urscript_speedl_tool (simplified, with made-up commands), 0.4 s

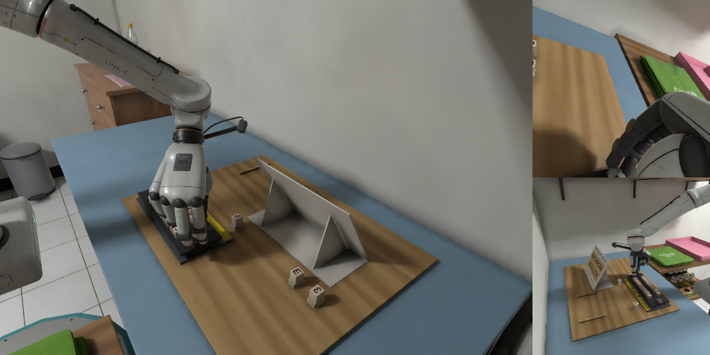R -145 450 547, 1 100 0, -4 0 -100, 18, tips 21 44 177, 33 82 178, 8 85 178, -15 61 79, -31 59 72. Base. Camera 511, 0 49 87, 100 0 0

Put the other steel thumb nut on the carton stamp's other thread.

speedl(in_tool([-0.002, 0.002, 0.001, 0.01, 0.00, 1.92]), a=5)
rq_move(249)
set_thumb([0.000, 0.000, 0.000])
set_index([0.000, 0.000, 0.000])
set_middle([0.000, 0.000, 0.000])
set_ring([0.000, 0.000, 0.000])
set_little([0.000, 0.000, 0.000])
set_base([0.000, 0.000, 0.000])
